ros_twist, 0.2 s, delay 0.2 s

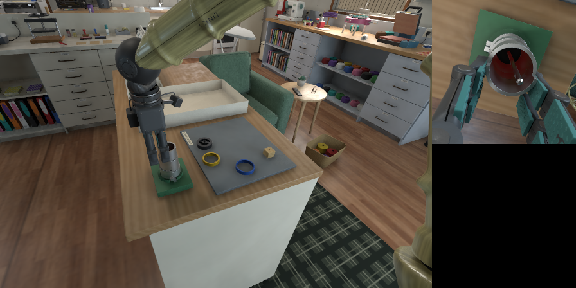R 590 68 114, 1 -2 -100, -99 -16 -1, 45. Camera 134 19 474, 77 -19 -61, -22 -98 3

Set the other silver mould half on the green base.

twist: {linear: {x: 0.003, y: 0.000, z: -0.022}, angular: {x: 0.00, y: 0.00, z: 0.00}}
gripper: {position: 0.035}
